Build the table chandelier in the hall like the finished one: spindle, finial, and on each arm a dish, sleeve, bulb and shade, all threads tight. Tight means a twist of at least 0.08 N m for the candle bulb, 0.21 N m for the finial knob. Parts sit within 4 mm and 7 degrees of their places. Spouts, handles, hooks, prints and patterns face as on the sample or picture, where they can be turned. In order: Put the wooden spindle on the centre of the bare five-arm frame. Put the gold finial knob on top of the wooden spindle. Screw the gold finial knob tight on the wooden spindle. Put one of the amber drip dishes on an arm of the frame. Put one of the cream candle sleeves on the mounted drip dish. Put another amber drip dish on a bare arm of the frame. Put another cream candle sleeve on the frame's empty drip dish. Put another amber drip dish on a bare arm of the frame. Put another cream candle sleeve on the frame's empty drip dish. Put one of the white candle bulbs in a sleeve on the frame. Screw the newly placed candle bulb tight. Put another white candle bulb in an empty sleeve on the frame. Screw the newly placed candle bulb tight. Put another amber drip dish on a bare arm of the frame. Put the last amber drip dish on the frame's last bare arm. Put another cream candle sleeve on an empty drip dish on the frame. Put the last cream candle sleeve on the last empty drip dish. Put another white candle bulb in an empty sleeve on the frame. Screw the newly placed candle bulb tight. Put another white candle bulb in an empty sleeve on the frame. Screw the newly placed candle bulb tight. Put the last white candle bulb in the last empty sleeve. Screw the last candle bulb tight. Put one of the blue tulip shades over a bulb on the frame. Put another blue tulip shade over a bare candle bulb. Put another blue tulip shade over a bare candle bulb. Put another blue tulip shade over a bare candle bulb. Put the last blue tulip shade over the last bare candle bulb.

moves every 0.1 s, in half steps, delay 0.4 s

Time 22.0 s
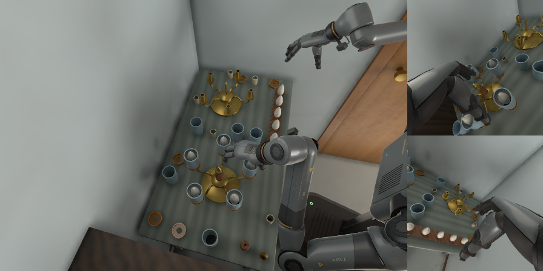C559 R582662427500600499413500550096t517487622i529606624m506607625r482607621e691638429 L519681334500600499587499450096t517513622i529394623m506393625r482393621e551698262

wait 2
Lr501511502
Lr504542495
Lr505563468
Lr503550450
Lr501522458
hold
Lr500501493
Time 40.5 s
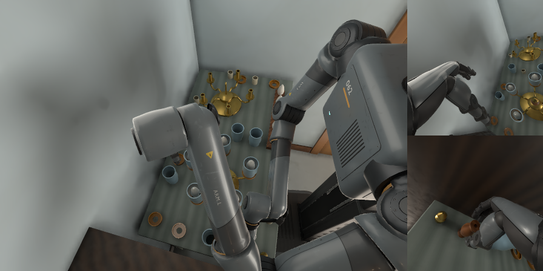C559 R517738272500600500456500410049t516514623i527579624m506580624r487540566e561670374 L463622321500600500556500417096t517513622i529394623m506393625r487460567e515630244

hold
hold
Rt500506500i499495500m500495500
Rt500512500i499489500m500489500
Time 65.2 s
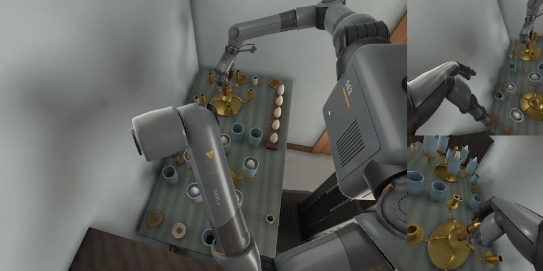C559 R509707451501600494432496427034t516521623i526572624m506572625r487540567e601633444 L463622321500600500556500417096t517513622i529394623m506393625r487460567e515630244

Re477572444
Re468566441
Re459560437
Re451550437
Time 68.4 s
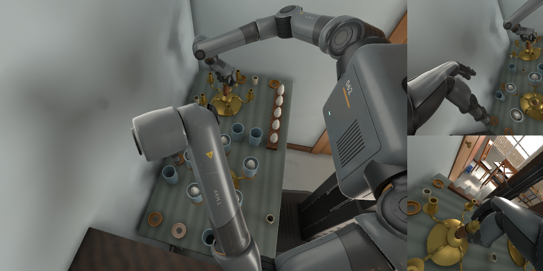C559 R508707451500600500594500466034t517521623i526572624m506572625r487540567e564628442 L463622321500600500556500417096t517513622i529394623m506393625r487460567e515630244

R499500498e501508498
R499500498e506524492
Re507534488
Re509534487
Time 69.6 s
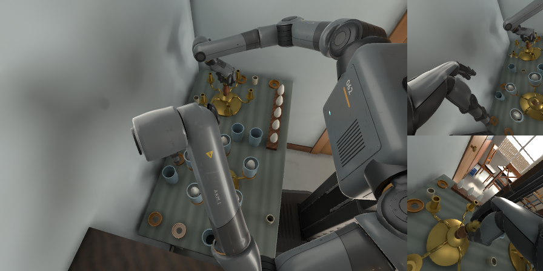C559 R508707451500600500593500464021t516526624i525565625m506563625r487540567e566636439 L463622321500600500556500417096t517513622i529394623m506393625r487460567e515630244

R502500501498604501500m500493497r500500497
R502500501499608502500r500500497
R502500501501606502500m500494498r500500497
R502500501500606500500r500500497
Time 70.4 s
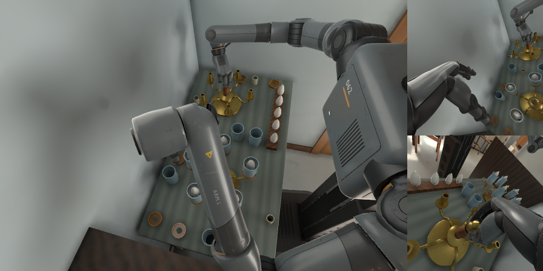C559 R508707451500600500501500400019t516527623i525564624m506561624r487541561e584639442 L463622321500600500556500417096t517513622i529394623m506393625r487460567e515630244

R505502496501602502500r500501499
R503502497501592502500
R503502495501584502500
R502502493501586502500
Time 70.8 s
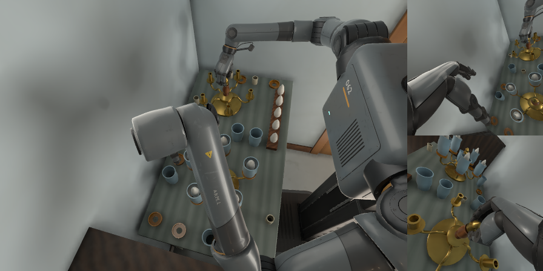C559 R508707452501600500427501432019t516528623i525564624m506562624r487541557e606639440 L463622321500600500556500417096t517513622i529394623m506393625r487460567e515630244

R502502493501592502500
R500502494502600499500
R500502494502606499500
R498500492502606499500
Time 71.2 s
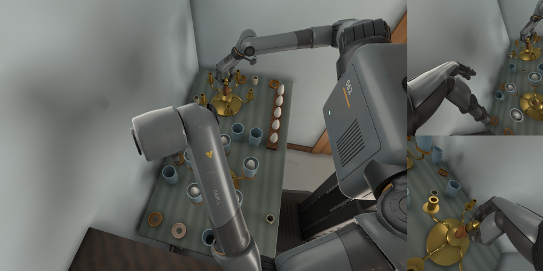C559 R508707452500600499400500504019t516528623i525565624m506562624r486542557e618644433 L463622321500600500556500417096t517513622i529394623m506393625r487460567e515630244

R496500495502608499500e421578406
R496500495502608499500
R496500495502608499500
R494500495501596498500
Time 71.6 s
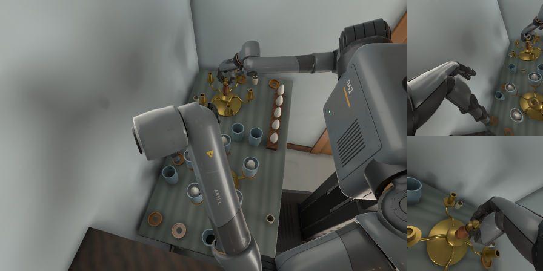C559 R509707452500600499432500573019t516528623i525565624m506562624r486542557e613664413 L463622321500600500556500417096t517513622i529394623m506393625r487460567e515630244

R494500495501578498500
R494500495502550499500
R494498495502520499500
R497498497499504498500
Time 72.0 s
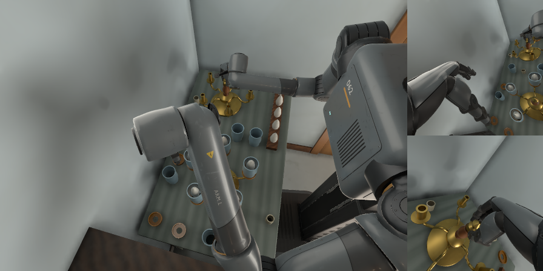C559 R509707452499600499496501600019t516528623i525565624m506562624r486542557e592674398 L463621321500600500556500417096t517513622i529394623m506393625r487460567e515630244

hold
Rt504515496
R497500497500498500500t502507499i500495499m500497499
R498500499500494500500t499500500i500501500m500499500
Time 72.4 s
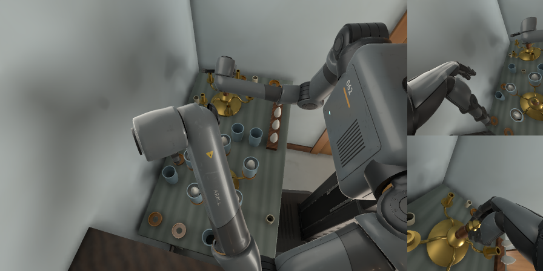C559 R509707451499600500527500596019t516528623i525565624m506562624r486542557e585674395 L463622321500600500556500417096t517513622i529394623m506393625r487460567e515630244

R498500499500490500500t499499500m500501500
R498500499500486500500t500499500i500501500m500502500
R498500499500472500500t500498500i500502500m500502500e532498516
R500500500500452500500t500497500i500503500m500503500
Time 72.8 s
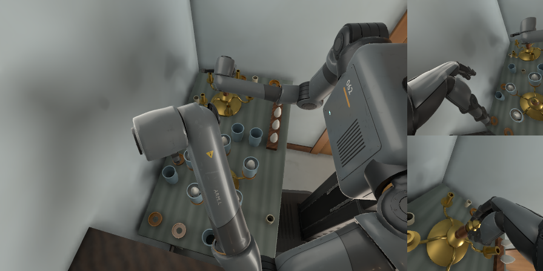C559 R509707451500600500527500596020t517528623i525565625m506562624r486542557e585674396 L463621321500600500556500417096t517513622i529394623m506393625r487460567e515630244

R502498499500426500500t500496500i500505500m500508500r500499504
R502498501500406500500i500503500m500508499r500498506
R502498501500394500500t501498500m500505500r500498507e598460559
R502498501500390500500m500501500r500499505
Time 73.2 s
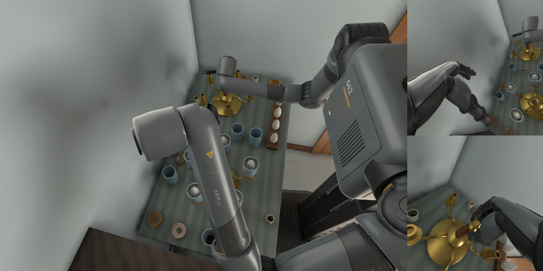C559 R508707451500600500504500600025t516525623i525569625m506565625r486542557e592674399 L463622321500600500556500417096t517513622i529394623m506393625r487460567e515630244

R501500502498390501500r500500504
R499500502498390501500t500499500
R499498502499394502500
R501498502498400501500
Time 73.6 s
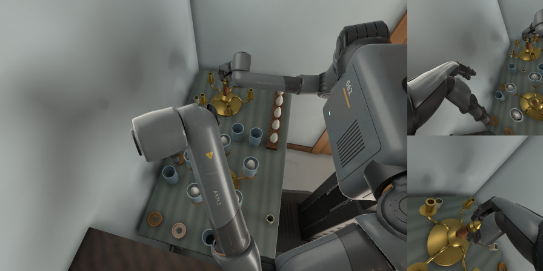C559 R509707451501600500433500574033t517522623i526572625m506573625r487540564e612666411 L463621321500600500556500417096t517513622i529394623m506393625r487460567e515630244

R501498502500404500500
R499498502500406500500e456432563
R499496502498406501500
R496494501498400501500
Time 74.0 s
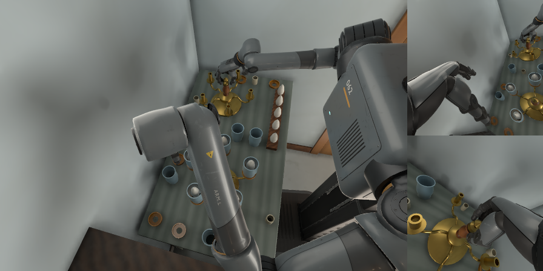C559 R509707451501600500400501503034t517522623i526572625m506572625r487540566e618646432 L463622321500600500556500417096t517513622i529394623m506393625r487460567e515630244

R496494501498392499500
R496496501498388499500
R498496499498390499500
R498496499499390498500
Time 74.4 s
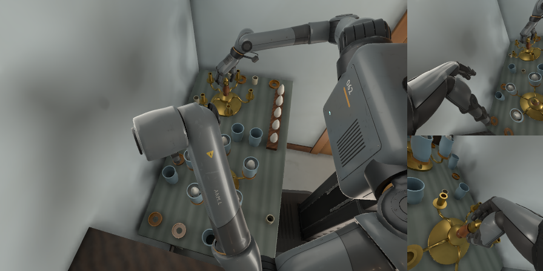C559 R509708451500600501417501444034t517522623i526572625m506572625r487540566e606636442 L463622321500600500556500417096t517513622i529394623m506393625r487460567e515630244

R498496499499392498500
R499496498501408498500
R500496500501430498500
R500498500499460498500
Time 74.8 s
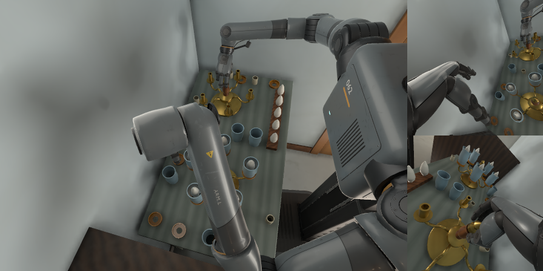C559 R508707451499600500485500401034t517522623i526572625m506572625r487540566e584637443 L463622321500600500556500417096t517513622i529394623m506393625r487460567e515630244

hold
R502500501502498499500
hold
hold
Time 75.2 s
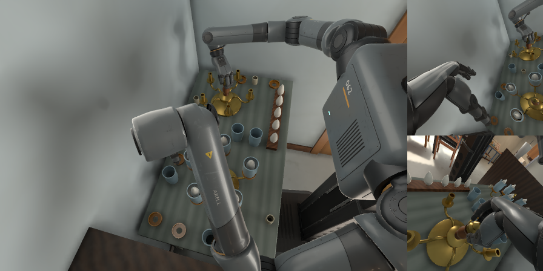C559 R508707451500600499547500412034t517522623i526572625m506572625r487540566e572637441 L463622321500600500556500417096t517513622i529394623m506393625r487460567e515630244

R498500499500504500500t500502500i500497500m500497500
R498500499500508500500t500508500i499491500m500492500
R500500500500508500500t500511500i499488500m500488500
R502498501500510500500t500505501i499494500m500493500
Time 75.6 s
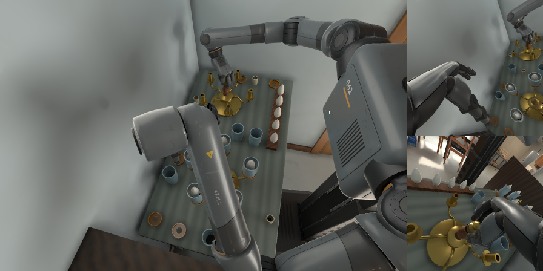C559 R508707451500600500548500412034t517522623i526572625m506572625r487540566e572637441 L463622321500600500556500417096t517513622i529394623m506393625r487460567e515630244

R502500499500530500500t500497500i500499500m500495500
R502500499500552500500t501505499i500495499m500498499
R502500501501574502500t502513497i499492498m500496498r500500498
R501500502501590502500t502519495i499490497m500494497r500500497
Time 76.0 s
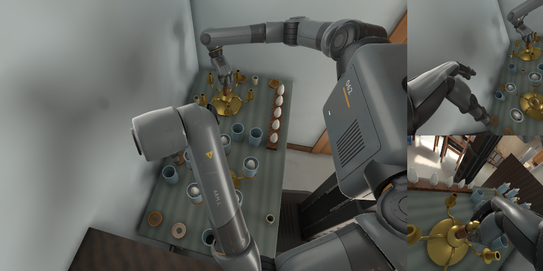C559 R508707451500600500543500410021t516526624i525564626m506563625r487540566e573637441 L463622321500600500556500417096t517513622i529394623m506393625r487460567e515630244

R502500501499598502500t503519495m500493497r500500497
R502500501499600502500i499490497r500500497e596494501
R502500501500600500500t503517495r500500497
R502500501500598500500r500500497
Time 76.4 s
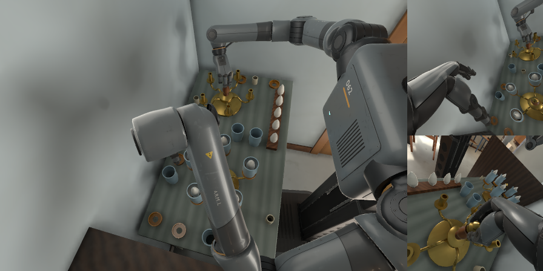C559 R508707451500600501490501400019t516527624i525563625m506562625r487540565e585638443 L463622321500600500556500417096t517513622i529394623m506393625r487460567e515630244

R504500501501594502500r500500497
R504500501502592501500
R504502501502590501500i499489496r500501498e559512474
R504500499501590502500
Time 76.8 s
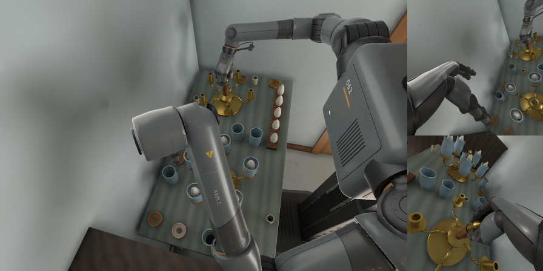C559 R508707451501600500425501434019t516528623i525563625m506562625r487540561e605636442 L463622321500600500556500417096t517513622i529394623m506393625r487460567e515630244

R503500497501592502500e534584430
R503500497502596499500t503515496r500501499
R503500497502600499500
R503500497502600499500
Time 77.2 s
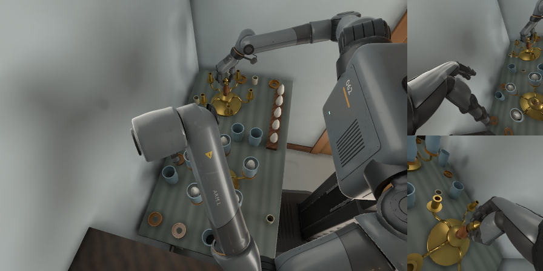C559 R508707451500600500401500489019t516528623i525564625m506563625r487541558e618639436 L463622321500600500556500417096t517513622i529394623m506393625r487460567e515630244

R501500498502600499500
R501500498502602499500
R501500498502600499500
R501500498501600498500e405534453
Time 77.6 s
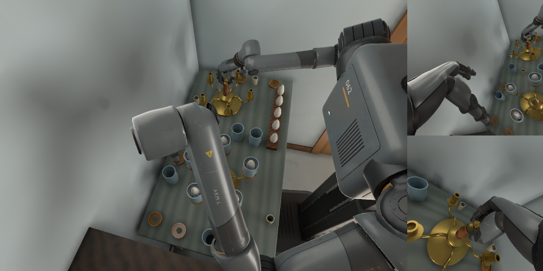C559 R508707452500600499418500558019t517529623i525565625m506563625r487542557e616660417 L463622321500600500556500417096t517513622i529394623m506393625r487460567e515630244

R501500498499588498500
R501498498499572498500
R501498498499546498500
R501498498501518498500
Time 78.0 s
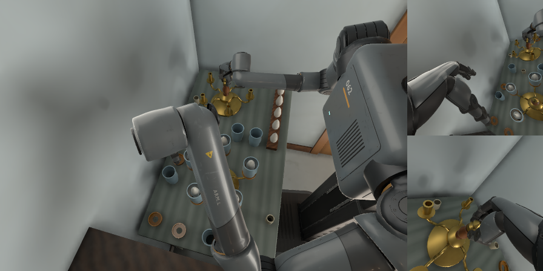C559 R509707452499600500491500600019t517528623i525564625m506562624r487542557e598672404 L463622321500600500556500417096t517513622i529394623m506393625r487460567e515630244

R501498498500504500500
R501498498500500500500
Rt501515496r500501499
R501498498500496500500t500507499i500494499m500497499
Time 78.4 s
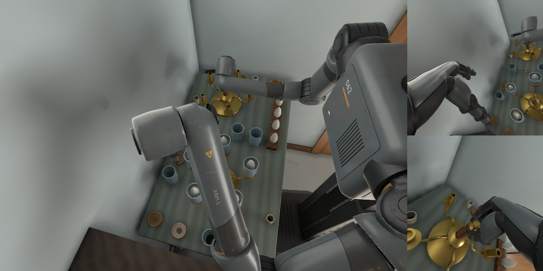C559 R509707451500600500527500596019t517528623i525564625m506562624r487542557e587673399 L463622321500600500556500417096t517513622i529394623m506393625r487460567e515630244

R501498498500494500500t500499500i500501500m500501500r500499500
R501498498500490500500r500499501
R502500499500486500500t500499500i500501500m500501500
R500500500500472500500t500498500i500501500m500502500
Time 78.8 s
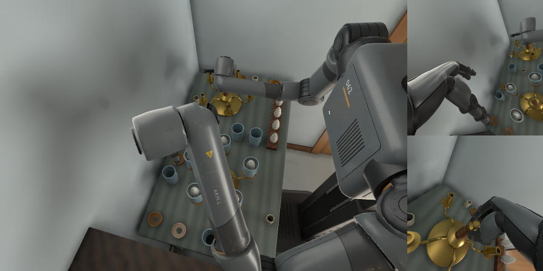C559 R509707451500600500527500596019t517528624i525564625m506562625r486543556e587673399 L463622321500600500556500417096t517513622i529394623m506393625r487460567e515630244

R500500500500450500500t500497500i500503500m500503500
R500500500500426500500t500494499i501507499m500509499r500499504e577484536
R502500501498406501500t500496500i501505500r500499505
R502498501498394501500i500503500m500504500r500499506
